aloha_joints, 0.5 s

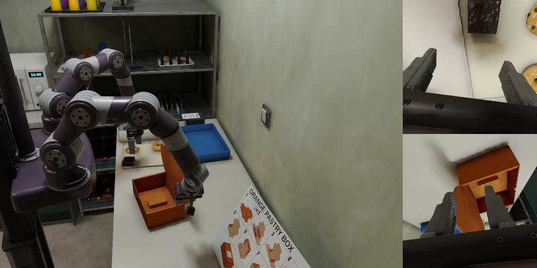R joints 23 34 43 75 39 47 -135, 435 -237 1003, 0 50 -87, -99 15 9, 44. L joints 26 48 25 96 3 12 -62, 390 347 926, -1 -2 -100, 54 84 -2, 94. Torso joints 867. Base. Camera 98 -1112 1803, 37 80 -48, 91 -41 2
[0.456, 0.845, 0.430, 1.672, 0.056, 0.207, -1.080, 1.00, 0.406, 0.600, 0.755, 1.313, 0.680, 0.824, -2.364, 0.46, 0.867, 0.000, 0.000, 0.000]

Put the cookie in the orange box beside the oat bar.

[0.703, 1.066, 0.283, 1.374, 0.011, 0.424, -1.504, 1.00, 0.405, 0.599, 0.768, 1.299, 0.679, 0.823, -2.363, 0.46, 0.869, 0.000, 0.000, 0.000]
